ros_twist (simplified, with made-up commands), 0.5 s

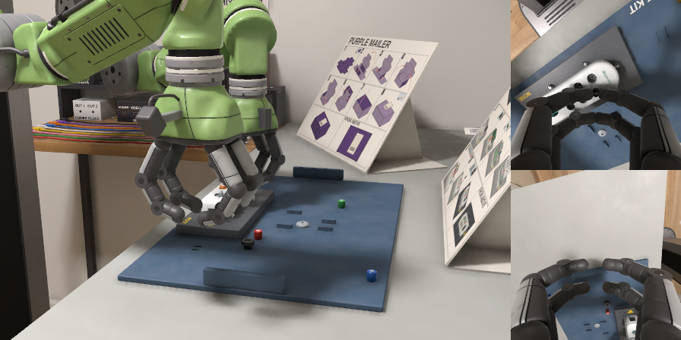R 459 -306 110, 1 0 -100, -99 17 -1, 17, tips 19 -17 131, 18 17 130, -18 17 130, -18 -17 130. L 413 28 51, 0 0 -100, 55 83 0, 6, tips 19 10 130, 18 -12 130, -18 -6 129, -18 6 129. Base. Camera 692 -898 331, -27 93 -25, 96 28 -1

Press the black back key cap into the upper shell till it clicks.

right_twist: {linear: {x: 0.000, y: 0.000, z: 0.000}, angular: {x: 0.00, y: 0.00, z: 0.00}}
right_gripper: {position: 0.017}
right_thumb: {thumb_x: 0.000, thumb_y: 0.000, thumb_z: 0.000}
right_index: {index_x: 0.000, index_y: 0.000, index_z: 0.000}
right_middle: {middle_x: 0.000, middle_y: 0.000, middle_z: 0.000}
right_ring: {ring_x: 0.000, ring_y: 0.000, ring_z: 0.000}
left_twist: {linear: {x: 0.000, y: -0.001, z: 0.022}, angular: {x: 0.00, y: 0.00, z: 0.00}}
left_gripper: {position: 0.000}
left_thumb: {thumb_x: 0.000, thumb_y: 0.000, thumb_z: 0.000}
left_index: {index_x: 0.000, index_y: 0.000, index_z: 0.000}
left_middle: {middle_x: 0.000, middle_y: 0.000, middle_z: 0.000}
left_ring: {ring_x: 0.000, ring_y: 0.000, ring_z: 0.000}
cmd_vel: {linear: {x: 0.000, y: 0.000}, angular: {z: 0.000}}
